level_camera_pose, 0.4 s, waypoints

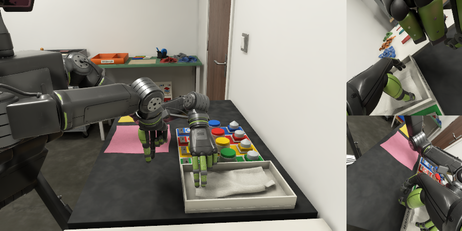R -78 381 613, 0 99 -15, 2 15 99, 12, tips 15 34 125, 24 61 126, 6 61 125, -10 40 66, -21 39 60. L 65 444 606, 3 99 -15, -4 15 99, 81, tips 15 1 125, 24 -94 126, 6 -95 125, -10 -40 66, -22 -39 60. Base. Camera 494, -1 38 92, 100 2 0
R481595403500599485502515599012t500500500i500500500m500500500r500500500l500500500 L516611402503599485496515599081t500500500i500500500m500500500r500500500l500500500 B500500500

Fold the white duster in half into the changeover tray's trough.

R481595403500599485502515599013t500501499l501500499 L516613402503599485496515599081i500501500 B499500500
